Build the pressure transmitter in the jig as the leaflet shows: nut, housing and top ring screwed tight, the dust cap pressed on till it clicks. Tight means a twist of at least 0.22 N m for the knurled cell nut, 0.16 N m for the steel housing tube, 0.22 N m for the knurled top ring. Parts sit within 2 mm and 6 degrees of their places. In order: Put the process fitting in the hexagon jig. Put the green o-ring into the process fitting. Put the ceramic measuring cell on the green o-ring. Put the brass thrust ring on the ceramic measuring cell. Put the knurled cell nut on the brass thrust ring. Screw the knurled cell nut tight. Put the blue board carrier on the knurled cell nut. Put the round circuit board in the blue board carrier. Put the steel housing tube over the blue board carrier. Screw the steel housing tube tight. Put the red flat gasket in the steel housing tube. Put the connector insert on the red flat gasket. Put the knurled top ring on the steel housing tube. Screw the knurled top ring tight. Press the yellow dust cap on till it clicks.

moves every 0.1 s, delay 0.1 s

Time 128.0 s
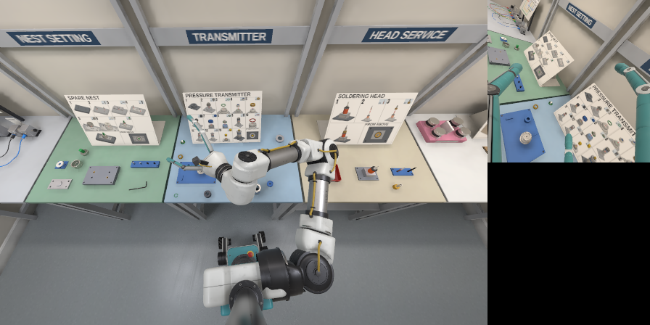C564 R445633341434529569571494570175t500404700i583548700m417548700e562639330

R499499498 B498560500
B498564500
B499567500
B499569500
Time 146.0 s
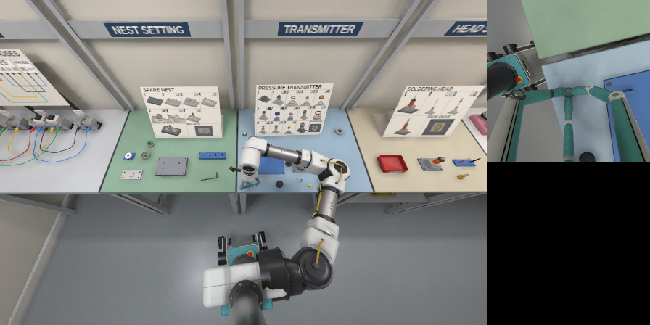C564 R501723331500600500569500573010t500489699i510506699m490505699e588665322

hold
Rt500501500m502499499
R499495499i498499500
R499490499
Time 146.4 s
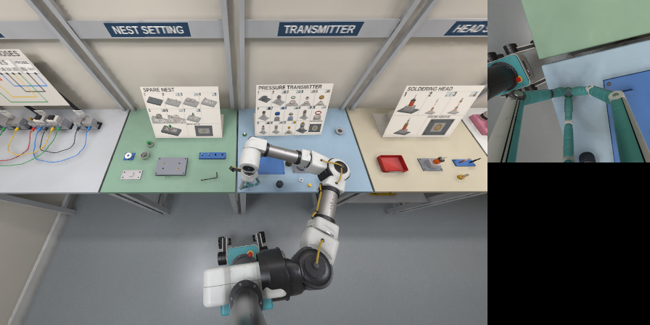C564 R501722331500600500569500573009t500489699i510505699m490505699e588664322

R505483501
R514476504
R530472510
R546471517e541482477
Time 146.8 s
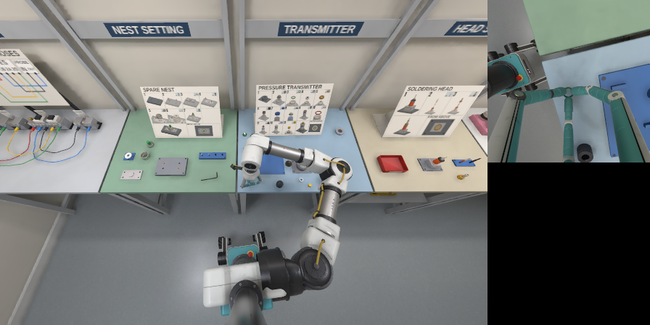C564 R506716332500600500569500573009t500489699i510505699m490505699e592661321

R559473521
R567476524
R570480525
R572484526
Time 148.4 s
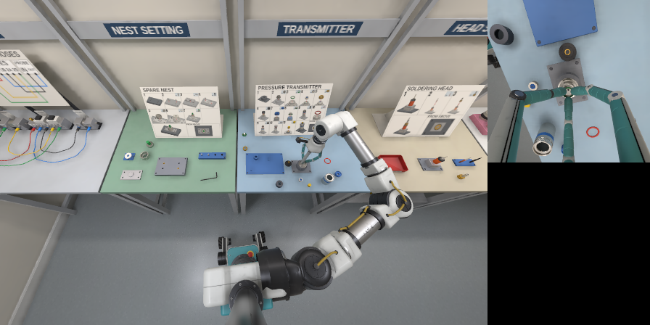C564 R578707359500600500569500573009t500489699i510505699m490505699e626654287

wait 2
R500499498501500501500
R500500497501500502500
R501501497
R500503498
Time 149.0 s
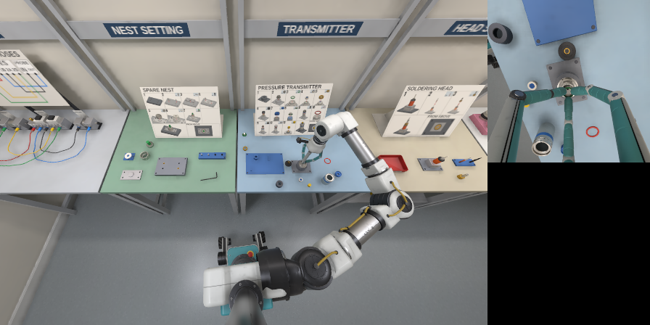C564 R578707359499600501569500573009t500489699i510505699m490505699e627654286

R499505499
R499506499
R499505499
R499504499
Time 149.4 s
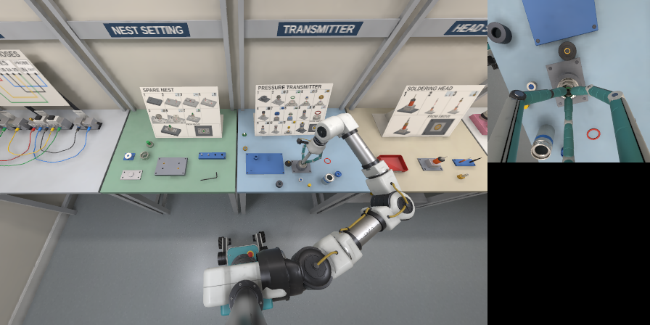C564 R578709359498600501569501573009t500489699i510505699m490505699e627655286

hold
R499501499
hold
hold
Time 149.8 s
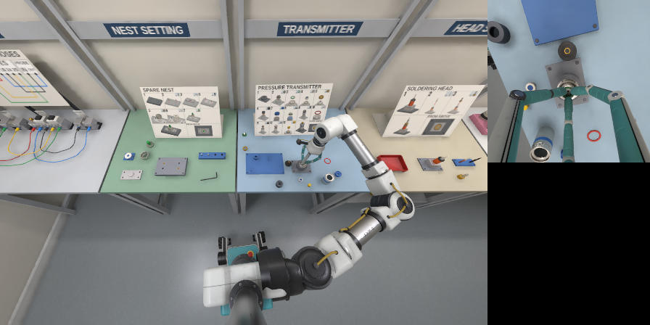C564 R578711359498600501569501573009t500489699i510505699m490505699e627655286

hold
R499499499t500499500i501501500m499501500
Rt500496501i503503501m497502501
R499497499t500495501i504503501m496503501e502496497
R499489498i505504501m495503501
R499483498t500494501i505504501m495504502
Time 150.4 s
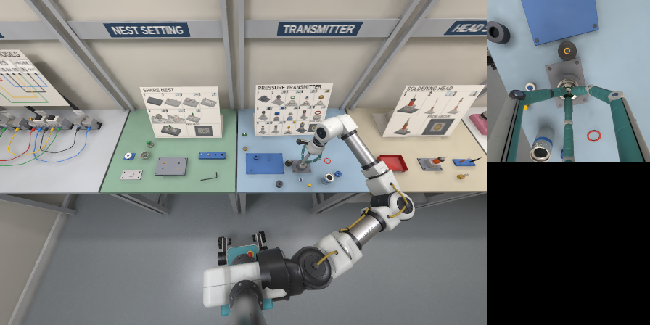C564 R578710359498600501569501573014t500486699i512507699m488507699e627654285

R499483498t500499500i501501500m499501501
R499489499
hold
hold
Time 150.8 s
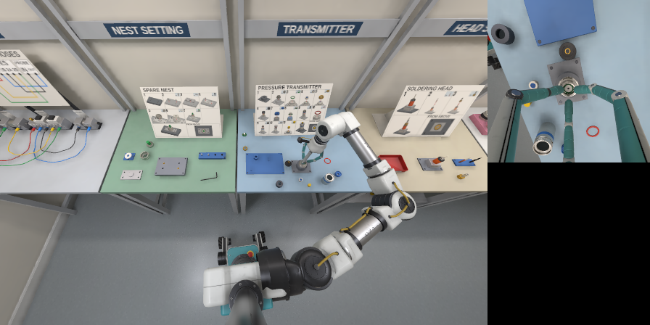C564 R578706359498600501569501573020t500483700i514509700m486508700e627653286

Rt500501500
hold
R498497494t500495500i504502500m496502500
R496495486
R494498474
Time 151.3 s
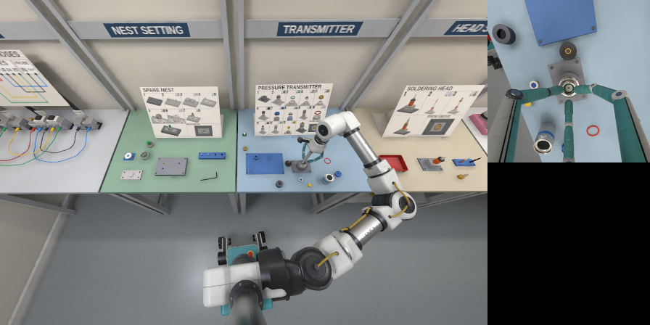C564 R578706358498600501569501573027t500480700i517510700m483510700e628653285

R493504463
R491514458499500499500
R491523457
R492527463499500499500
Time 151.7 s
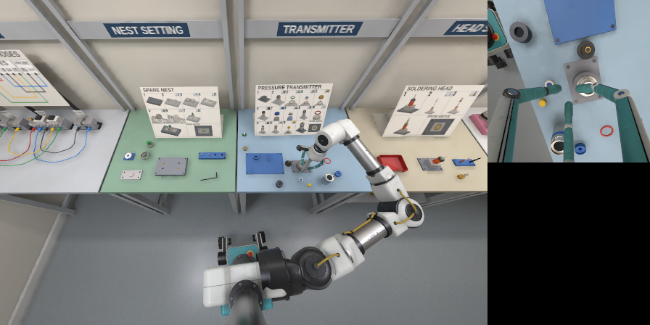C564 R576709346499600501569500573029t500479700i518511700m482510700e631653278

R494526471
R495519481
R497511490
hold
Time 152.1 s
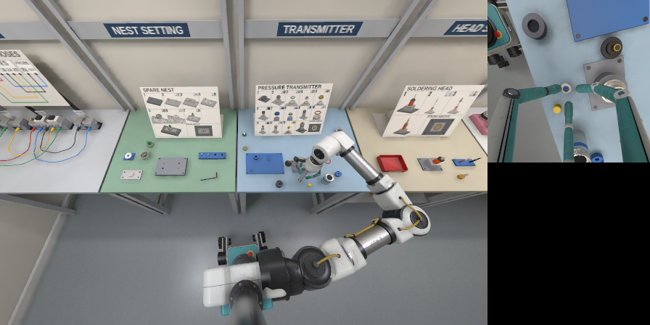C564 R574717339500600501569500573029t500479700i518511700m482510700e633654273

hold
hold
hold
R499505498
R499511498500500499500
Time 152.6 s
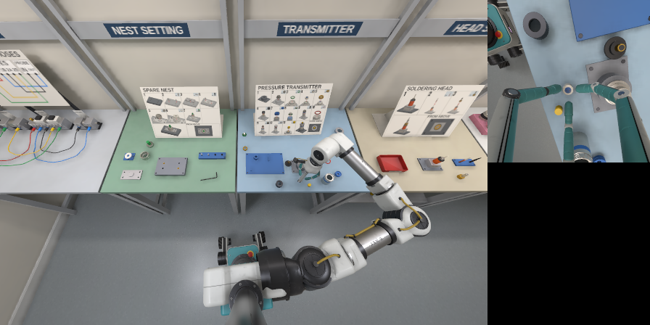C564 R574717338499600500569500573029t500479700i518511700m482510700e633654273

R499515498
R499513499
R499508499
hold
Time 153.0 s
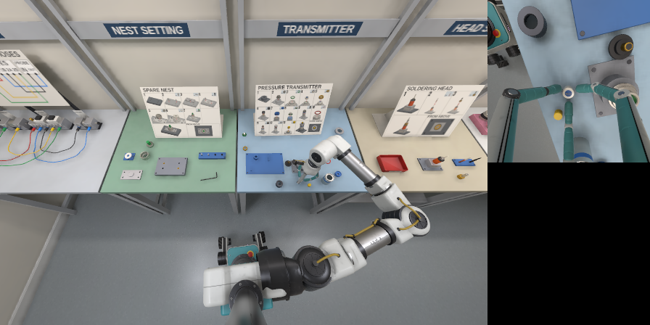C564 R574722338500600500569500573029t500479700i518511700m482510700e633655272

hold
R499499499
R499499499
hold
Rt500506500i495497500m506497500
hold
Rt500506500i495497500m506497500
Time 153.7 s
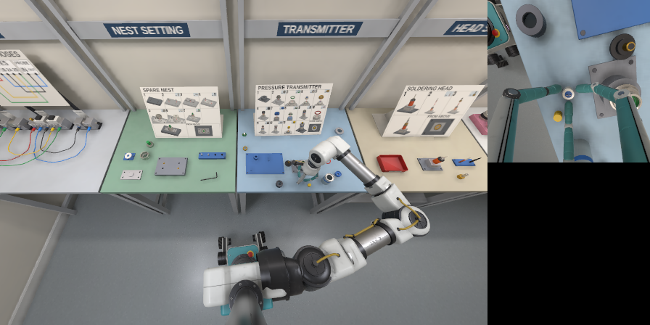C564 R574723338500600500569500573026t500480700i517510700m483510700e634655272

Rt500501499i499499499m502498499
Rt500505498i494496497m507495497
Rt500509497i488493496m512493495
Rt500512496i485492495m515492494
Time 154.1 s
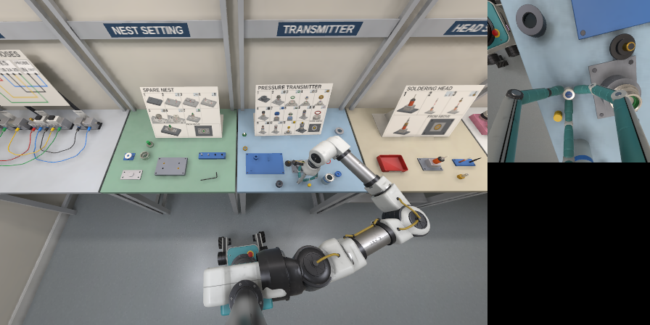C564 R574723338500600500569500573019t500484699i514508699m487507700e634655272

hold
R499493500m515492494
R499483501
R501471509m515491494
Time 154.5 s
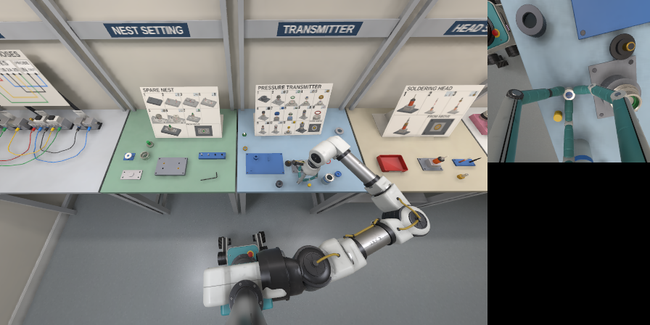C564 R574722338500600500569500573017t500486699i513508699m488507700e633655273

R503462521
R506461535
R508465546
R508477546e484497532
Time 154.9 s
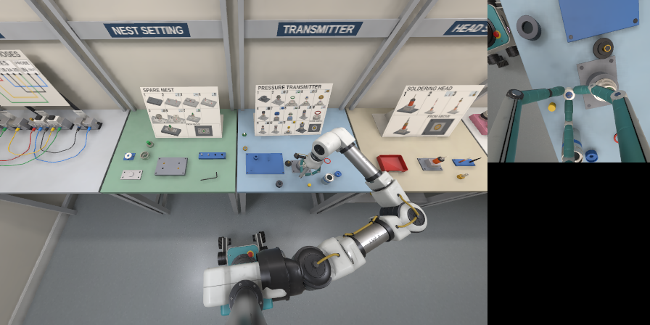C564 R576711346500600500569500573017t500486699i513508699m488507700e630654280

R507489540e487498525
R505498528
hold
hold
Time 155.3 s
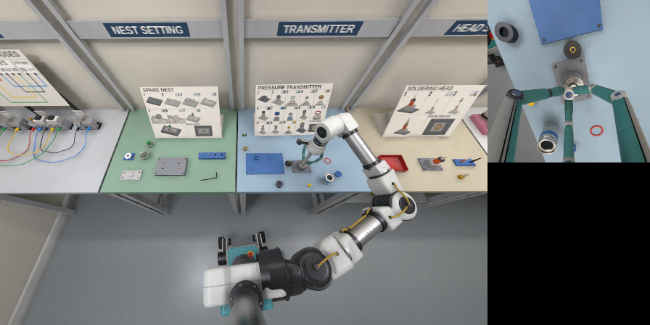C564 R579707358500600499569500573017t500486699i513508699m488507700e627653286

hold
hold
hold
R498499499
R496500498501500499500
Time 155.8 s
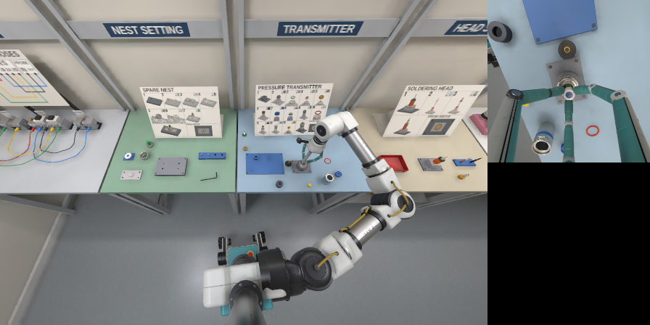C564 R579707359500600500569500573017t500486699i513508699m488507700e627653286

R495501497
R496503498
R498505498500500500500
R499506499
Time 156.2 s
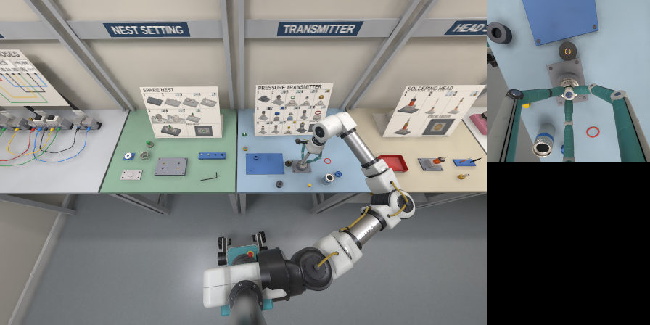C564 R578708359501600501569499573017t500486699i513508699m488507700e627654286

R500505499t500510497i485492494m516492494
R499503499
R499502499
R499498499
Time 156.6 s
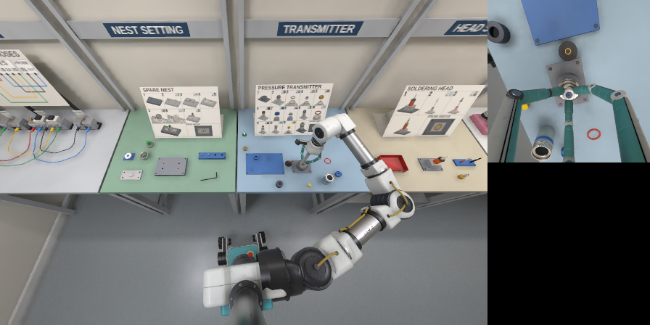C564 R578710359501600501568499573017t500486699i513508699m488508700e627654286

hold
hold
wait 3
Rt500507498i489494496m512494496
Rt500502500i496498499m504498499
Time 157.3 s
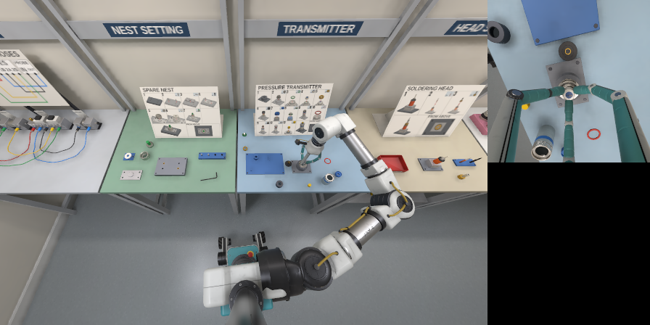C564 R578710359501600500568499573017t500485699i513508699m488508700e627654286

Rt500499500i501500500m499500500
Rt500499500i501501500m499501500
Rt500498500i501501500m499501500
Rt500498500i502501500m498501500
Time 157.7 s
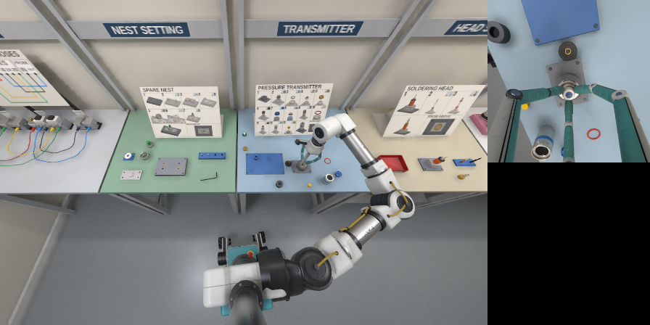C564 R578710359501600501568499573021t500484699i515509700m486509700e627654286

Rt500495500i504502500m494503500
Rt500494500i505503500m494503499
Rt500495500i504502500
hold
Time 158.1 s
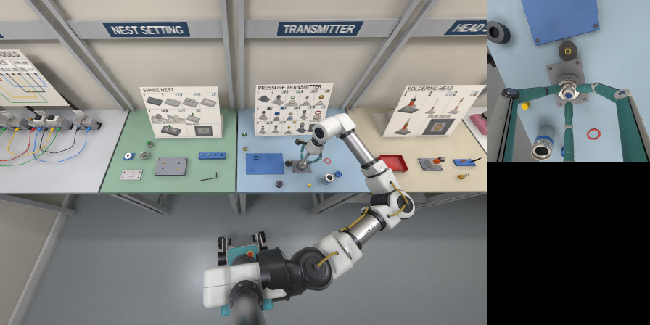C564 R578710359501600501569499573034t500477699i520512700m480512699e627654286

Rt500499500
hold
R499497499
R497490499502500500500
R493483500505500499500
R482481502512500497500
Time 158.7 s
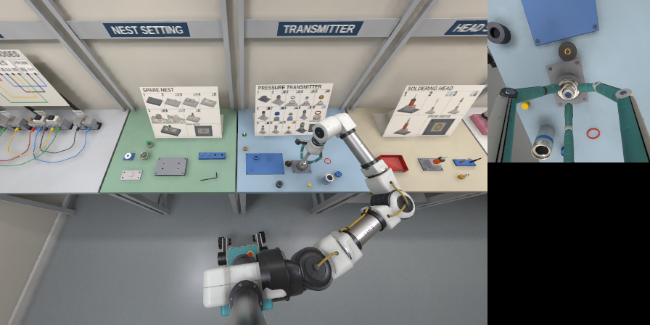C564 R577708359501600502569498573035t500476699i521512700m479512699e627653286

R470483505519500496500
R459489508526500496500
R452495509532500497500
R447501511535499499500
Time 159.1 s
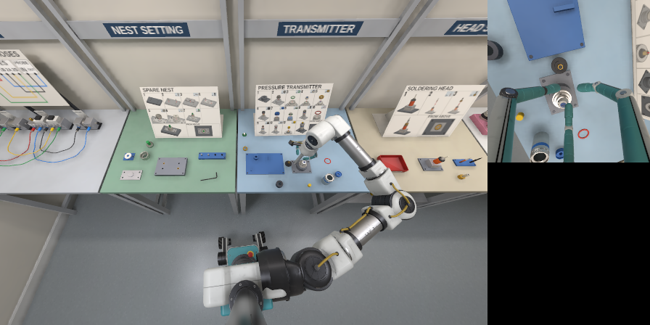C564 R567704364506596528568476569035t500476699i521512700m479512699e627653286

R442505513536498502500
R435508516532497505500
R428510520525496508500
R423511524510496510500e470514541
